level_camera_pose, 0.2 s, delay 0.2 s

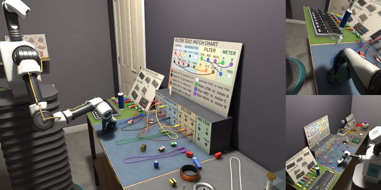R -259 642 1237, -24 97 8, 31 0 95, 11, tips 18 29 106, 18 65 107, 7 44 74, -10 40 66, -22 39 60. Base. Camera 637, -1 32 95, 100 3 0
R435660559476597508531500595011t500500500i500500500m500500500r500500500l500500500 B500500500

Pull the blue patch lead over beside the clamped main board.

R435661559476597508531500595004t500504501i501495501r500500499
